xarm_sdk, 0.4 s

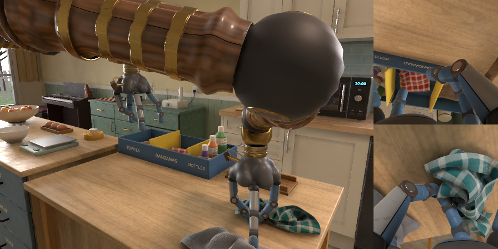R 571 -486 21, 0 0 -100, 44 -90 0, 0, tips 0 -5 176, 146 0 158, 0 14 178, -146 0 158. L 593 11 220, 0 0 -100, -87 49 0, 75, tips 0 -10 164, 125 0 171, 0 -105 179, -52 0 179. Base. Camera -69 -758 437, 77 60 -23, 62 -79 0
right.set_servo_cartesian([571.2, -486.2, 20.7, 179.9, 0.1, 25.9])
right.set_gripper_position(0)
right.move_thumb(0.0, -5.3, 175.8)
right.move_index(145.7, -0.1, 157.6)
right.move_middle(0.1, 13.7, 178.2)
right.move_ring(-145.9, -0.2, 157.6)
left.set_servo_cartesian([593.5, 11.3, 219.9, -179.9, 0.0, -119.3])
left.set_gripper_position(326)
left.move_thumb(0.0, -10.3, 163.9)
left.move_index(124.9, -0.2, 170.8)
left.move_middle(0.4, -104.7, 179.1)
left.move_ring(-52.0, -0.2, 178.7)
base.move(0.0, 0.0, 0.0)

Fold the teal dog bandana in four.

right.set_servo_cartesian([567.7, -486.7, 32.9, 179.9, 0.0, 25.8])
right.move_thumb(0.0, 1.1, 171.7)
right.move_index(145.7, -0.1, 157.3)
right.move_middle(0.1, 0.9, 171.2)
right.move_ring(-145.7, -0.2, 157.7)
left.set_servo_cartesian([593.6, 11.3, 219.9, -179.9, 0.0, -119.3])
left.move_thumb(0.0, -10.8, 163.7)
left.move_index(124.3, -0.2, 171.4)
left.move_middle(0.4, -104.6, 179.2)
left.move_ring(-52.8, -0.3, 178.8)
base.move(0.0, -0.1, 0.0)
